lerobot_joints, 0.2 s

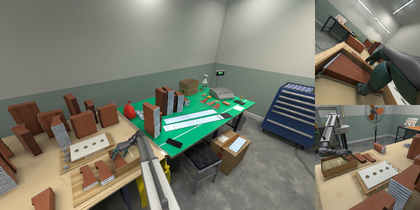R joints 29 75 257 66 -99 -110, 703 -139 91, 12 52 -84, 18 82 54, 67, tips 15 6 122, 24 89 123, 6 88 123, -9 31 78, -18 32 70. Torso joints 696. Base. Camera 19 106 904, 63 -62 -48, -70 -71 0
{"j1.pos": 28.5, "j2.pos": 74.6, "j3.pos": 257.0, "j4.pos": 65.6, "j5.pos": -98.8, "j6.pos": -110.3, "grip.pos": 72, "thumb_x.pos": 15.1, "thumb_y.pos": 6.1, "thumb_z.pos": 122.1, "index_x.pos": 24.0, "index_y.pos": 88.6, "index_z.pos": 123.0, "middle_x.pos": 6.1, "middle_y.pos": 88.4, "middle_z.pos": 122.8, "ring_x.pos": -8.5, "ring_y.pos": 31.1, "ring_z.pos": 78.2, "little_x.pos": -18.2, "little_y.pos": 32.4, "little_z.pos": 70.0, "t1.pos": 696.2, "forward.pos": 0.0, "left.pos": 0.0, "turn_left.pos": 0.0}

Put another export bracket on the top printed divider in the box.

{"j1.pos": 28.5, "j2.pos": 74.5, "j3.pos": 255.8, "j4.pos": 65.7, "j5.pos": -98.8, "j6.pos": -110.3, "grip.pos": 71, "thumb_x.pos": 15.1, "thumb_y.pos": 7.2, "thumb_z.pos": 122.1, "index_x.pos": 24.1, "index_y.pos": 88.4, "index_z.pos": 123.0, "middle_x.pos": 6.1, "middle_y.pos": 89.0, "middle_z.pos": 122.8, "ring_x.pos": -8.5, "ring_y.pos": 30.9, "ring_z.pos": 77.1, "little_x.pos": -18.1, "little_y.pos": 32.6, "little_z.pos": 70.6, "t1.pos": 696.2, "forward.pos": 0.1, "left.pos": 0.0, "turn_left.pos": 0.0}
